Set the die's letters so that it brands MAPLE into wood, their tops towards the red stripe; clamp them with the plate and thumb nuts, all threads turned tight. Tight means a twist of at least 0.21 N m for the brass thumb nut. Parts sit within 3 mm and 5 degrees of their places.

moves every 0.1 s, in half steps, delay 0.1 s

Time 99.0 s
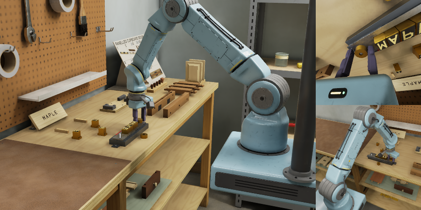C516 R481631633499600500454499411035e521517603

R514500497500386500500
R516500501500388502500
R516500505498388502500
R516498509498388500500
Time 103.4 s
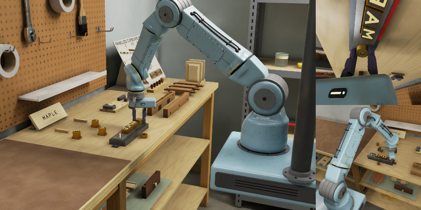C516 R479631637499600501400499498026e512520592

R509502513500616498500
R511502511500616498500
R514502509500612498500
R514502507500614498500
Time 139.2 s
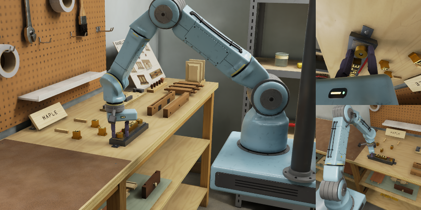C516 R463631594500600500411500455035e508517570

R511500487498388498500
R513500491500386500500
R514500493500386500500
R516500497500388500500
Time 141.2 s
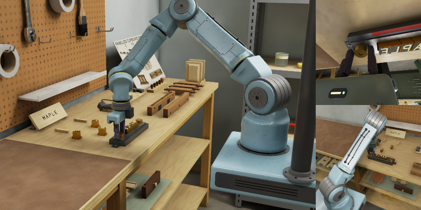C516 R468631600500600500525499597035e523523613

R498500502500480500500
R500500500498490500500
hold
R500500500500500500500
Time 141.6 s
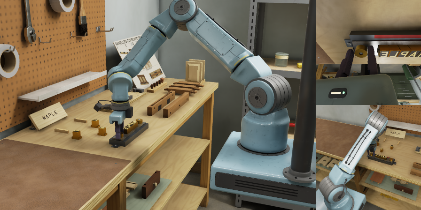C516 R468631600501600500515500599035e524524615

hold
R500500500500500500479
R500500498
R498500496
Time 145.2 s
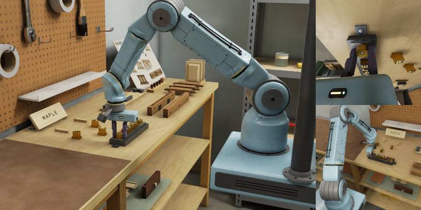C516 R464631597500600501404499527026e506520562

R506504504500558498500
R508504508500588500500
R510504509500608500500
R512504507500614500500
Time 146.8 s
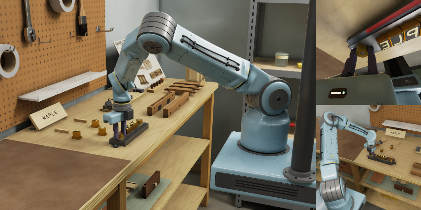C516 R469632598500600500563500578026e500533539

R502502504500496498509
R502502506502478500500
R498502506500454500500
R492502506500428498500
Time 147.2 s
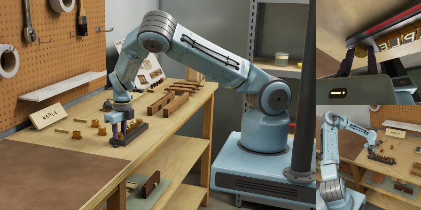C516 R469632599500600500548500588035e500531542

R488502503500406500500
R486502499498392500500
R486502497500384498500
R486502495500382500500
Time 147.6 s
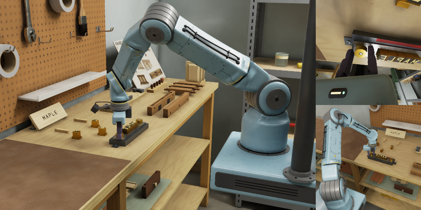C516 R466632600500600500472500596035e502526552

R488502491498386500500
R490502491500386500500
R489502485500386500500
R491502479498386500500
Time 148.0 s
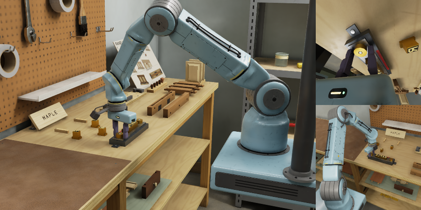C516 R464632598500600500409500541035e505521561

R495502480498386500500
R499502478500386500500
R503502482500388500500
R509502484500388500500
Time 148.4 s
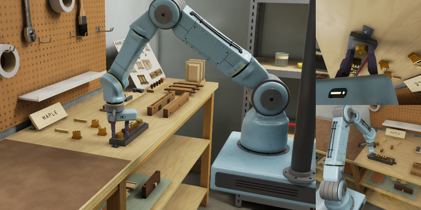C516 R463632594500600500410500457035e508518569

R511502487500384500500
R515502489498384500500
R517502491498386498500
R518502495500386500500
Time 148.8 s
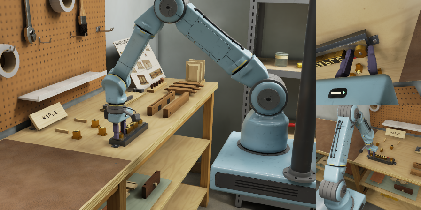C516 R466632592500600500476500403035e512515578

R518502499500388500500
R518502503500388500500
R518502507498388500500
R515502511498388500500
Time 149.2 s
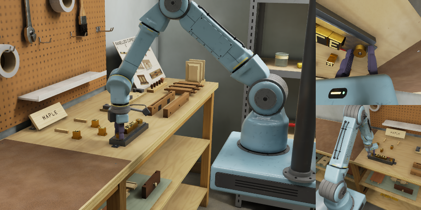C516 R469632592500600500560500420036e516514588

R511502515500388500500
R507502514500388500500
R503502514498384500500
R499502516498386500500
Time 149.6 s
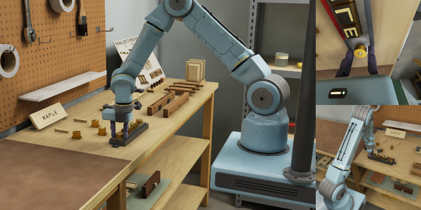C516 R471632595500600500600500493035e520516599

R497500516498390500500
R495500514498396500500
R493502514500396500500
R489502511500400500500e511526547
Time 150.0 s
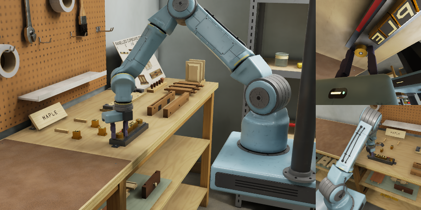C516 R470632598500600500573500568035e522520609

R490500507500406500500e509528547
R492500506498426500500e506520530
R492502504498450500500e503514516
R494502502500468500500e500510508
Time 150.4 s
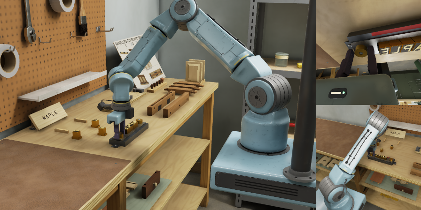C516 R468632600500600500526500597035e524525616

R496500500500478500500
R498500500500488500500
hold
hold
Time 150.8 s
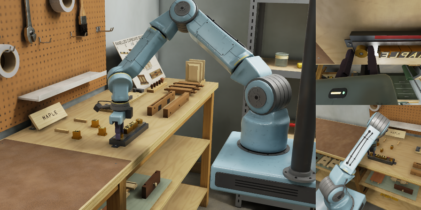C516 R468632600500600500515500599035e524525617

R500500496500502500479
R500500494500504500500
R502500494500522500500
R504500494500546500500
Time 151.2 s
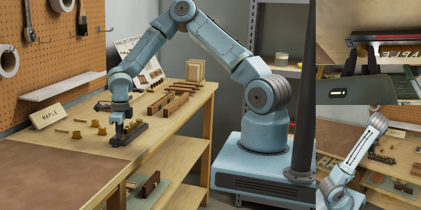C516 R468632599500600500522500597027e524525616

R506500492500570500500
R509500490500590500500
R509502488500602498500e487474451
R507502488500610498500e483472445
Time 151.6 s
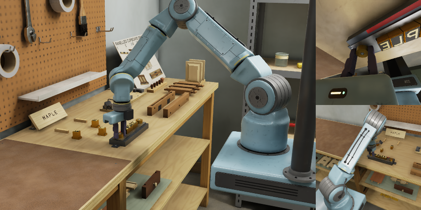C516 R469632598500600500576500565026e522520609

R505502486500612498500
R503502486502610498500
R501502486502614498500
R499502486500616498500
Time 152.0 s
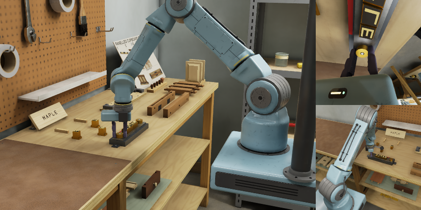C516 R470632595500600500599500487026e519516599

R495502486500616498500
R493502488500616498500
R494502492500594498500
R496502496500564498500
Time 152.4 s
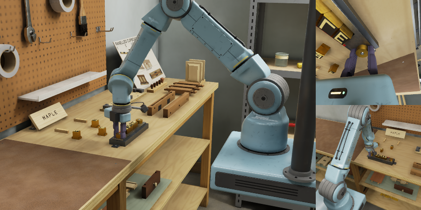C516 R469632593500600500559500419026e516515589

R496502496500544498500
R498502498500540500500
R500500500500494500500
hold
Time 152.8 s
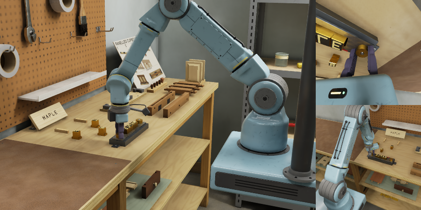C516 R468632593500600500543500410026e515515587

hold
R500500500
hold
R500500500500500500500
R500500500500508500500
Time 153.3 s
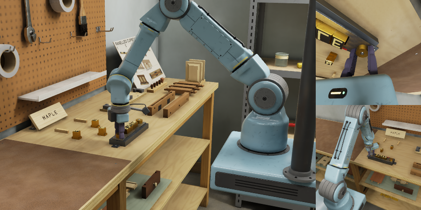C516 R468632593500600500547500412026e515515588

R498498498500516500500
R498498498500520500500
R498498498500518500500
hold
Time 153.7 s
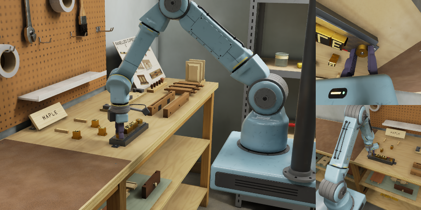C516 R468632593500600500537500407026e515515586

R500498500500504500500
hold
hold
hold
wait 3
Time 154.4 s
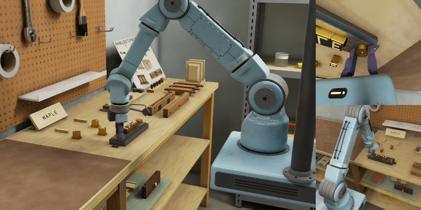C516 R468632593500600500536500407026e515515587

R500496498502512500500
R498496498502522500500
R498498498500524500500
R498498498500518500500
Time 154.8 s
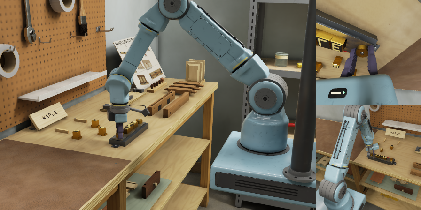C516 R468632593500600500527500404026e514514585

R500498498500512500500
hold
hold
R502498500500502500510
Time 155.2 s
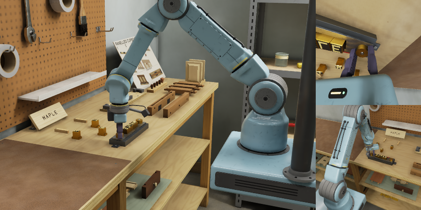C516 R467632593500600500520500402026e514515584

R502498500500500500508
R500498500
hold
hold
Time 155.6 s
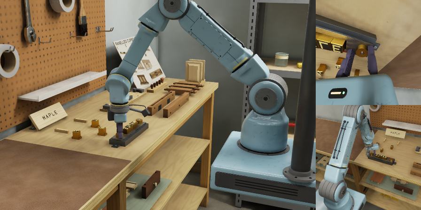C516 R468631592500600500520500402034e514514584

hold
hold
hold
R500502500
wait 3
R500494498
R500486498
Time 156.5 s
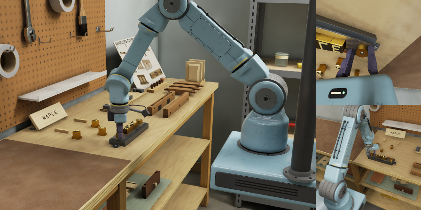C516 R468631592500600500520500402034e514514584

R500466498
R500448498500500500537
R502436498500500502500
R504432500502500506500
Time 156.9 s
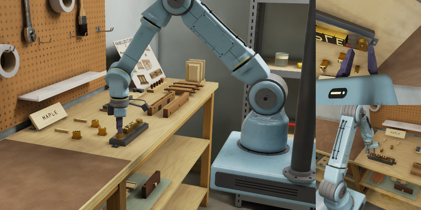C516 R468623592499600500520500402039e520508583

R508428498505500514500
R510430497507500524500
R514430497508500531500
R516432497508500533500
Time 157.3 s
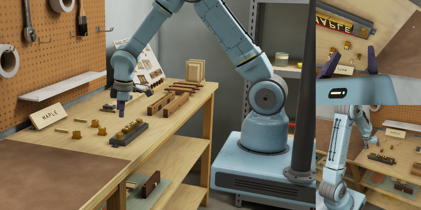C516 R470607592485599504520507402071e534496578

R516444495508500535500
R516458495508500535500
R514478497508500533500
R512494497508500529500
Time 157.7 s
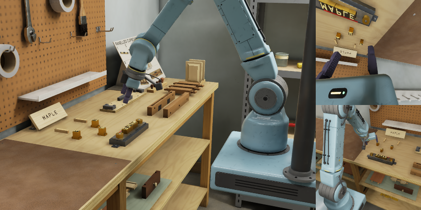C516 R473596591461591511516518403071e547488573

R508500496505500518500
R504500498501500510500
R502500502
hold
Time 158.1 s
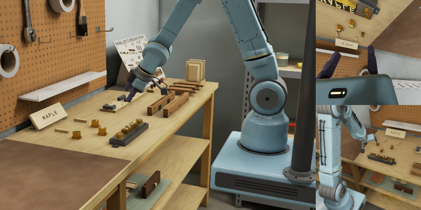C516 R475596590450585513514523404071e548488570

hold
hold
hold
hold
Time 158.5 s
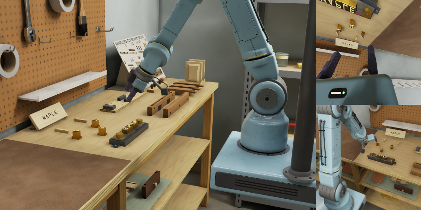C516 R475596590450585513514523404071e548488570

hold
hold
hold
hold
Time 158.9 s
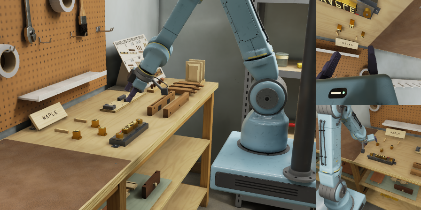C516 R475596590450585513514523404071e548488570

done
